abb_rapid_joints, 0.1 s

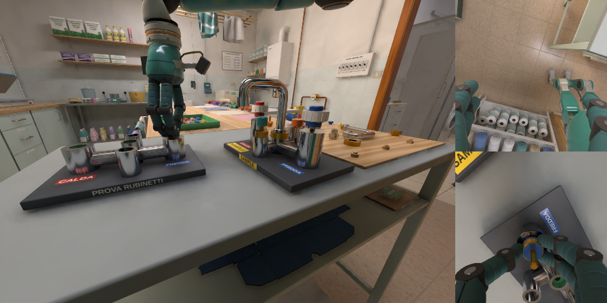R joints 108 63 -80 98 -79 84 102, 510 -173 941, -1 2 -100, -72 70 3, 16, tips 0 -16 145, 12 16 146, -12 17 146. L joints 100 118 -49 124 -56 106 -51, 301 380 1116, 0 0 -100, 0 -100 0, 126, tips 0 75 145, 12 -74 147, -12 -74 147. Torso joints 433. Base. Head -38 20. Camera 177 -58 1010, 74 -58 -34, -62 -79 0
T_ROB_R: MoveAbsJ [107.7,63.3,-80.4,98.3,-79.3,84.5,102.3], vmax, fine, tool0;
T_ROB_R: g_MoveTo 15.5;
T_ROB_R: Set_thumb [0.0,-16.5,144.6];
T_ROB_R: Set_index [11.5,15.6,146.1];
T_ROB_R: Set_middle [-11.5,16.7,145.8];
T_ROB_L: MoveAbsJ [99.9,117.6,-49.0,123.7,-55.6,105.6,-50.9], vmax, fine, tool0;
T_ROB_L: g_MoveTo 126.1;
T_ROB_L: Set_thumb [0.0,75.1,145.4];
T_ROB_L: Set_index [11.5,-74.0,146.6];
T_ROB_L: Set_middle [-11.5,-74.0,146.6];
Set_torso [433.2];
Set_base [0.0,0.0,0.0];
Set_head [-38.1,20.0];

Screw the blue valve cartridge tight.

T_ROB_R: MoveAbsJ [108.2,64.3,-81.0,99.8,-79.4,82.9,132.3], vmax, fine, tool0;
T_ROB_R: g_MoveTo 0.8;
T_ROB_R: Set_thumb [0.0,19.2,122.1];
T_ROB_R: Set_index [11.5,-14.7,130.3];
T_ROB_R: Set_middle [-11.5,-13.3,130.6];
T_ROB_L: MoveAbsJ [99.9,117.7,-49.1,123.7,-55.6,105.5,-51.0], vmax, fine, tool0;
Set_head [-37.9,19.9];
